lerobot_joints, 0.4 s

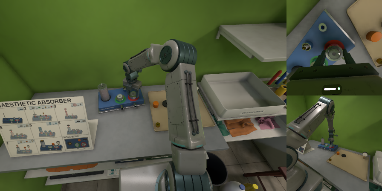R joints 8 48 31 89 -29 51 -112, 617 117 76, -1 0 -100, -58 -82 1, 56. Torso joints 592. Base. Camera 2 139 723, 67 -10 -73, -15 -99 0
{"j1.pos": 8.4, "j2.pos": 47.7, "j3.pos": 30.7, "j4.pos": 89.5, "j5.pos": -28.8, "j6.pos": 51.4, "j7.pos": -112.3, "grip.pos": 51, "t1.pos": 592.2, "forward.pos": 0.0, "left.pos": 0.0, "turn_left.pos": 0.0}

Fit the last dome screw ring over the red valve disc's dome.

{"j1.pos": 4.5, "j2.pos": 46.4, "j3.pos": 24.3, "j4.pos": 89.5, "j5.pos": -22.6, "j6.pos": 49.4, "j7.pos": -89.2, "grip.pos": 42, "t1.pos": 592.1, "forward.pos": 0.0, "left.pos": 0.0, "turn_left.pos": 0.0}
